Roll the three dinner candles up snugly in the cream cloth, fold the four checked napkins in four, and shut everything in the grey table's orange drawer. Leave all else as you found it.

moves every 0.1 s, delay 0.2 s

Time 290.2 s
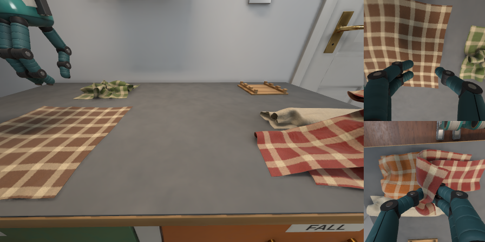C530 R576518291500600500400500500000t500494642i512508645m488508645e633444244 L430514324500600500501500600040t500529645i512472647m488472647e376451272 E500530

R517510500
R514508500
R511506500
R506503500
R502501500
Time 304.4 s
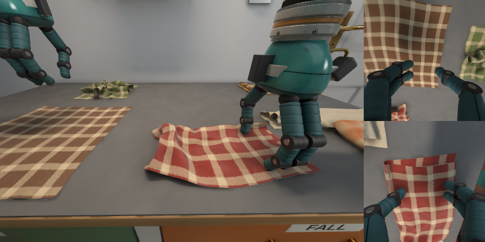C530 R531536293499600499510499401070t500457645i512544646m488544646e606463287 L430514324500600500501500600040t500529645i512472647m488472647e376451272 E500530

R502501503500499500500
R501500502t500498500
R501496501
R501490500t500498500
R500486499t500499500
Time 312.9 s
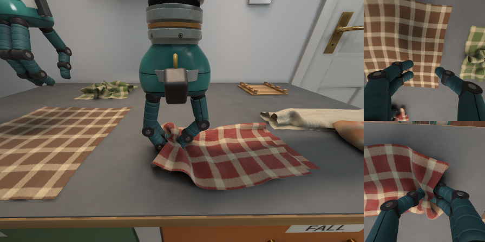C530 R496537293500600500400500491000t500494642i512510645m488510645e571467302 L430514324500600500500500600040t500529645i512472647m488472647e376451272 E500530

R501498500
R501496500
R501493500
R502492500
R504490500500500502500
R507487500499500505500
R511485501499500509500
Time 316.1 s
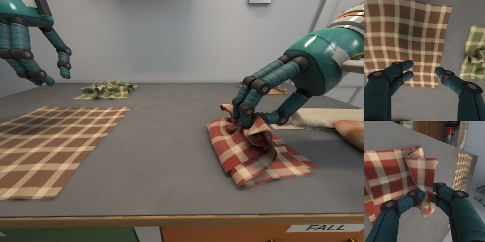C530 R525526296430572493429430492000t500495642i512510645m488510645e629469260 L430514324500600500501500600040t500529645i512472647m488472647e376451272 E500530

hold
hold
hold
R502502500t500516492i500485493m500485493
R504504500500500499500t500507496i500492496m500492496
R505503500500500495500t500493502i500503500m500503500
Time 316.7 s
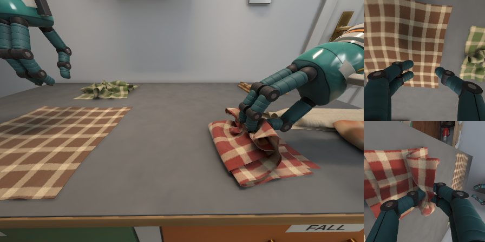C530 R528529296426567493434426493000t500495642i512510645m488510645e630470257 L430514324500600500500500600040t500529645i512472647m488472647e376451272 E500530

R504502500501500491500t500488503i500506501m500506501
R504502500501500488500t500482504i500513502m500513502e495488510
R505502501501500486500t500490502i500507501m500507501
R507501501502500485500t500491501i500509501m500509501
R507501500502500484500t500497500i500504500m500504500
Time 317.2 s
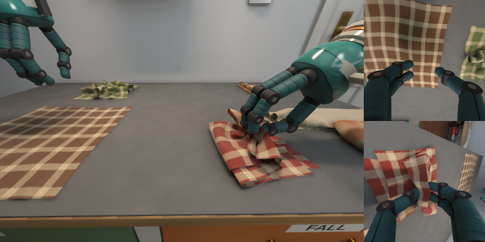C530 R530530296432573493427432492009t500487644i512513646m488513646e629467259 L430514324500600500501500600040t500529645i512472647m488472647e376451272 E500530

R508501501502500484500t500494500i500507500m500507500
R508500502501500484500t500497500i500503500m500503500
R508500501501500484500t500493500i500507500m500507500
R509500501502501484500t500497500i500503500m500503500
R509500501502501485500t500493500i500507500m500507500
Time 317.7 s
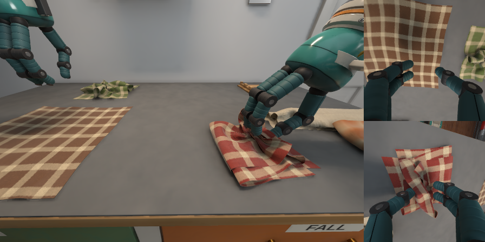C530 R535531297459591496409459490034t500474646i512525647m488525647e625464266 L430514324499600500501500600040t500529645i512472647m488472647e376451272 E500530

R510500501502500486500t500497500i500503500m500503500
R510500500501500487500t500493500i500507500m500507500
R510499500501500488500t500497500i500503500m500503500
R509498501501500490500t500494500i500506500m500506500
R508499501501500493500
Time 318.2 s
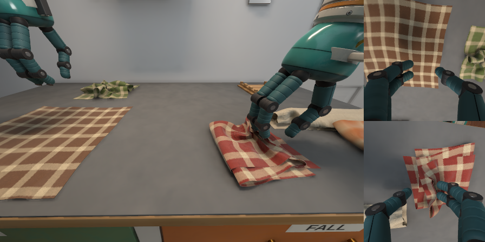C530 R540532297483599499402483490046t500468646i512531647m488531647e620463273 L430514324500600500501500600040t500529645i512472647m488472647e376451272 E500530

R505500501500500496500m500504500
hold
hold
hold
R499494499500500498500
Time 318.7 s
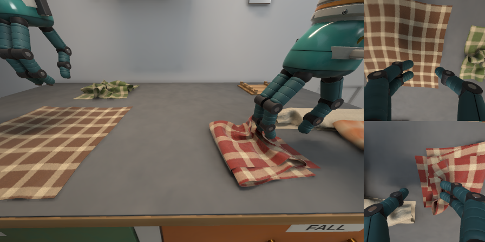C530 R544531298497600500401497489059t500461646i512537647m488537647e618462276 L430514324500600500501500600040t500529645i512472647m488472647e376451272 E500530

R497489499501500496500
R492488499501500495500
R488489499500500494500e481494518
R486492499500500493500
R486496498501500493500
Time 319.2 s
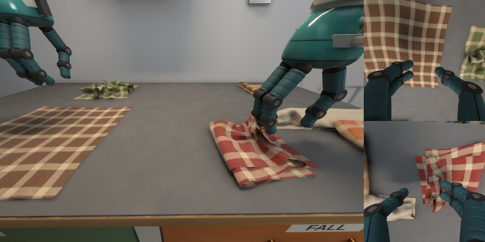C530 R543528297502600501401502489060t500461646i512537647m488538647e615461279 L430514324500600500500500600040t500529645i512472647m488472647e376451272 E500530

R487501497501500494500
R489504498501500496500
R494504499500500498500
hold
hold
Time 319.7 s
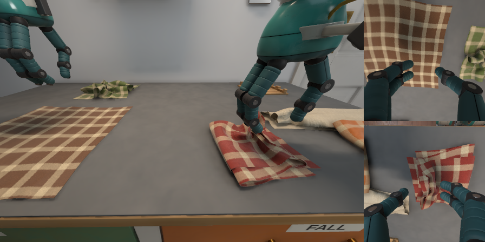C530 R536526296513599502401513489060t500461646i512537647m488538647e604461288 L430514324499600500501500600040t500529645i512472647m488472647e376451272 E500530

R500502501500500502500t500504500i500496500m500496500
R500504501499500505500t500505500i500495500m500495500
R500506501499501507500t500505500i500495500m500495500
R500506502499501508500t500505500i500495500m500495500
R500507502500501507500t500502500i500499500m500499500
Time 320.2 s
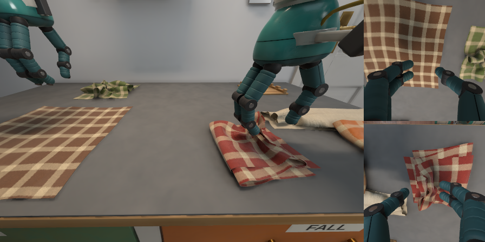C530 R536527297512599502401512489056t500463646i512536647m488536647e605461288 L430514324500600500501500600040t500529645i512472647m488472647e376451272 E500530

R500507501500501505500t500507498i500495499m500495499
R500507501t500504500i500496500m500496500
R499507501t500506499i500495499m500495499
R499507500t500514497i500489498m500489498
R500506499t500503500i500497500m500497500
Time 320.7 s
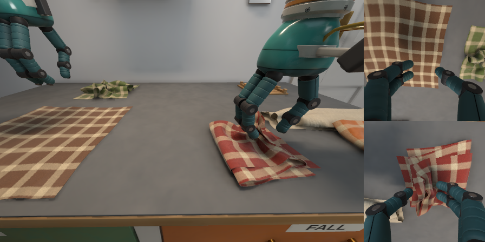C530 R535531297500600501400500491041t500471645i512529646m488530646e609464284 L430514324500600500500500600040t500529645i512472647m488472647e376451272 E500530

R501504500t500496501i500502501m500501501
hold
R500500500
Rt500500501i500499500m500499500
Rt500505499i500496499m500496499
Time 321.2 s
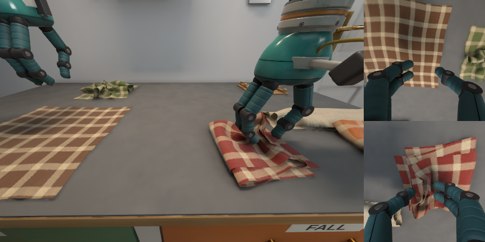C530 R535534297500600501400500491035t500473645i512526647m488526647e609465284 L430514324500600500500500600040t500529645i512472647m488472647e376451272 E500530

R501500500t500509497i500493498m500493498
Rt500503500i500498500m500498500
Rt500504500i500497500m500497500
Rt500505499i500496499m500495499
Rt500508498i500493499m500493499
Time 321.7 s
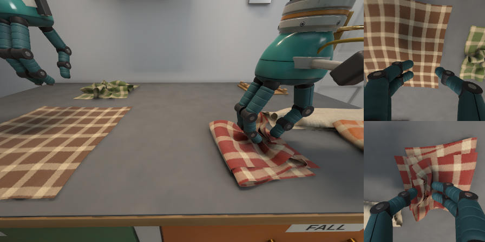C530 R535534297500600501400500491027t500478644i512522646m488522646e609465284 L430514324500600500501500600040t500529645i512472647m488472647e376451272 E500530

Rt500508497i500493498m500493498
R501500500t500508497i500492498m500493498
Rt500508497i500493498m500493498
Rt500508498i500493499m500493499
R501500500t500508497i500493498m500492498
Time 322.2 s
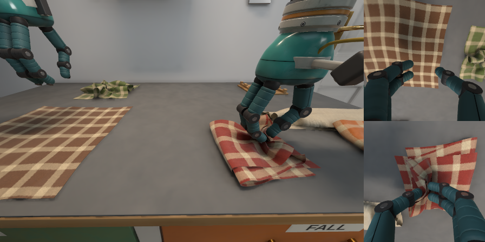C530 R536534297500600501400500491007t500489641i512513644m488513644e610465284 L430514324500600500501500600040t500529645i512472647m488472647e376451272 E500530

Rt500509497i500492498m500492498
Rt500505499
Rt500506498i500494498m500494498
Rt500511495i500490496m500489496
R501500500t500512494i500489496m500488495
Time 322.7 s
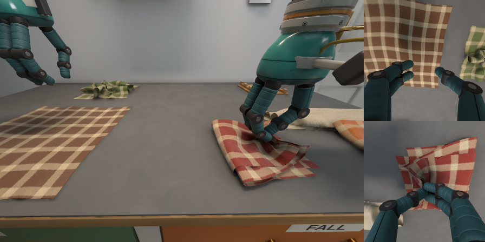C530 R536534297500600501400500491000t500496640i512507643m488507643e610465283 L430514324500600500501500600040t500529645i512472647m488472647e376451272 E500530

Rt500513494i500489496m500488495
Rt500513493i500488495
Rm500487495
Rt500514492m500486494
hold
Ri500488494
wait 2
R503499501500500504500
R505497501499500508500
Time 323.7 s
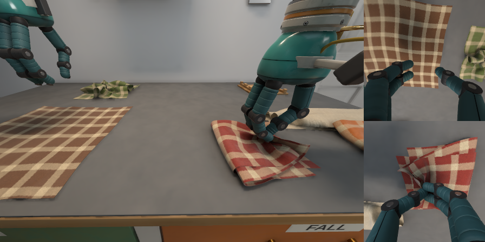C530 R536533297500600501400500491000t500497641i512505644m488506644e610465283 L430514324500600500501500600040t500529645i512472647m488472647e376451272 E500530

R508497500499500511500
R508498500499500513500
R509499501499499513500
R509500501499499512500
R510500501499500512500
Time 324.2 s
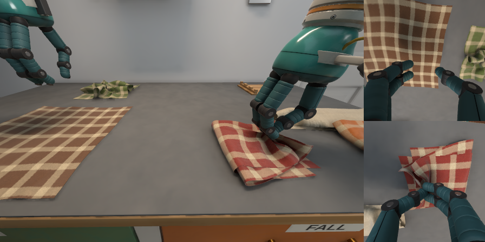C530 R539532297484599499402484491000t500497641i512505644m488506644e619464275 L430514324500600500501500600040t500529645i512472647m488472647e376451272 E500530

R510500501499500512500i500488494
R509501501499500511500
R507501500499500508500
hold
R501500501500500501500
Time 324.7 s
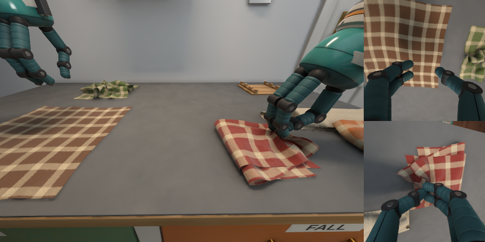C530 R543532298463593497408463491000t500497641i512505644m488505644e628461261 L430514324500600500501500600040t500529645i512472647m488472647e376451272 E500530

R500500501
hold
hold
R505503501500500498500
R509505501500500496500t500510495i500491497m500490496
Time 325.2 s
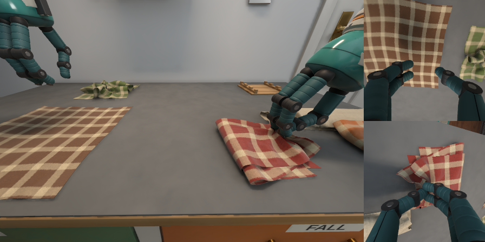C530 R544532298460591497409459492000t500497641i512505644m488505644e629461259 L430514324500600500500500600040t500529645i512472647m488472647e376451272 E500530

R509505502501500493500t500497501i500503501m500502500
R507503501501500490500t500489504i500509503m500508502
R505502500501500487500t500480504i500518502m500517502
R506502500501500486500t500488504i500510502m500511502
R507500501501500486500t500487501i500512501m500516501e491497515
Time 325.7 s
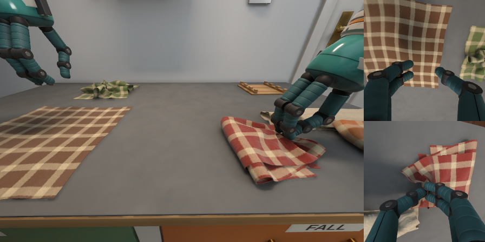C530 R548534299471596498405471491002t500491643i512510645m488510645e628461261 L430514324500600500501500600040t500529645i512472647m488472647e376451272 E500530

R508499500501500487500t500496500i500504500m500511501
R509498501501500487500t500490500i500510500m500512500
R510498501501501488500m500505500
R509498501501501490500m500502500
R508497501501500493500m500499500
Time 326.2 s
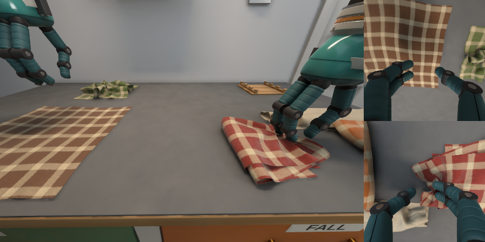C530 R553534299496600500401496491036t500474646i512525647m488529647e624461268 L430514324500600500501500600040t500529645i512472647m488472647e376451272 E500530

R508494500500500496500
R506490500
R502483499
R496477497
R488473495500499502500
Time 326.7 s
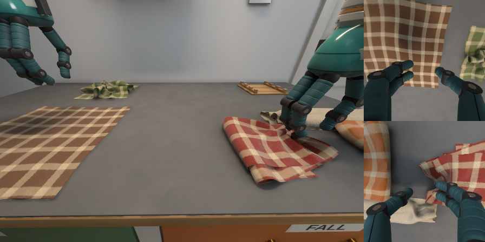C530 R557530299505600501401505491042t500470646i512529647m488529647e623459270 L430514324500600500501500600040t500529645i512472647m488472647e376451272 E500530

R480472495500499504500
R473474495499500504500
R470478495
R480487497500500501500
hold
